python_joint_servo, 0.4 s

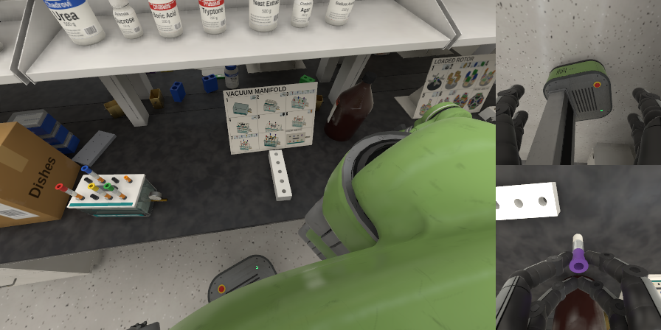R joints 79 10 54 48 146 130 -12, 238 -705 1068, 25 -10 -96, 34 94 -1, 10, tips 19 -12 146, 18 14 146, -18 4 146, -18 -7 146. L joints 83 8 -11 68 148 98 -128, 97 435 694, -7 -28 -96, 97 -26 0, 126, tips 18 74 147, 18 -74 147, -18 -74 147, -18 74 147. Torso joints 847. Base. Head -28 58. Camera 92 -33 1679, 47 -25 -85, -47 -88 0
right.servo_j([1.378, 0.171, 0.951, 0.842, 2.554, 2.272, -0.216])
right.gripper.move(0.010)
right.move_thumb(0.019, -0.012, 0.146)
right.move_index(0.018, 0.014, 0.146)
right.move_middle(-0.018, 0.004, 0.146)
right.move_ring(-0.018, -0.007, 0.146)
left.servo_j([1.457, 0.138, -0.195, 1.191, 2.577, 1.715, -2.231])
left.gripper.move(0.126)
left.move_thumb(0.018, 0.074, 0.147)
left.move_index(0.018, -0.074, 0.147)
left.move_middle(-0.018, -0.074, 0.147)
left.move_ring(-0.018, 0.074, 0.147)
torso.move(0.847)
base.move(0.000, 0.000, 0.000)
head.move(-0.486, 1.010)

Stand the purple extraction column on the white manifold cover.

right.servo_j([1.166, -0.133, 1.169, 1.064, 2.404, 2.453, -0.121])
right.gripper.move(0.000)
right.move_thumb(0.019, -0.003, 0.142)
right.move_index(0.018, -0.001, 0.140)
right.move_middle(-0.018, -0.011, 0.138)
right.move_ring(-0.018, 0.008, 0.139)
left.servo_j([1.458, 0.139, -0.195, 1.189, 2.577, 1.714, -2.231])
